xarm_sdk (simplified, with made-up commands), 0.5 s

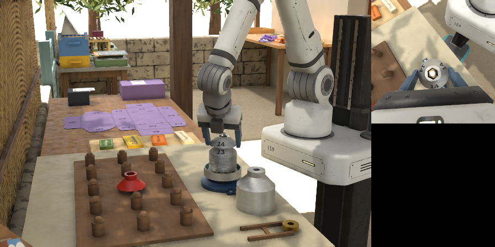R 391 -3 118, -38 -32 -87, -65 76 0, 76. Camera 1128 961 511, -52 -81 -27, -84 54 -1
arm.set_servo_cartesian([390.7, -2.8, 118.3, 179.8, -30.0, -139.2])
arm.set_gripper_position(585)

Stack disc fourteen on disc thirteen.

arm.set_servo_cartesian([390.5, -3.1, 103.1, 179.9, -29.8, -139.2])
arm.set_gripper_position(676)
